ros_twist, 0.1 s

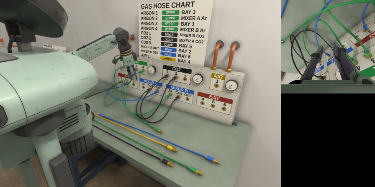R 721 145 200, 29 -5 -95, 65 74 16, 30. Base. Camera -8 -458 519, 73 55 -41, 60 -80 -1

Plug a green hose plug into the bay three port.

twist: {linear: {x: -0.110, y: -0.226, z: -0.071}, angular: {x: -0.14, y: 0.05, z: -0.90}}
gripper: {position: 0.030}
cmd_vel: {linear: {x: 0.000, y: 0.000}, angular: {z: 0.00}}
